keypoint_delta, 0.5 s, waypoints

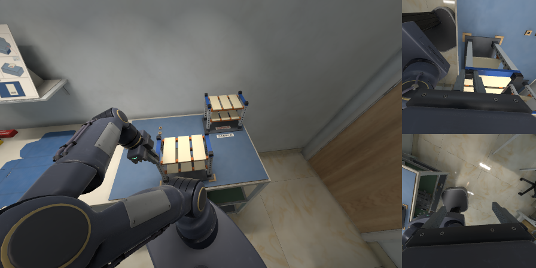R 513 330 -61, 0 100 0, 61 0 -80, 110. L -189 480 288, 31 95 4, -12 0 99, 18. Base. Head 53 49. Camera 726, 0 75 66, 100 0 0

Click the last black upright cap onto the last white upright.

R501500499499500500499500500 L501512499502501482497501518 B500500500 E499500
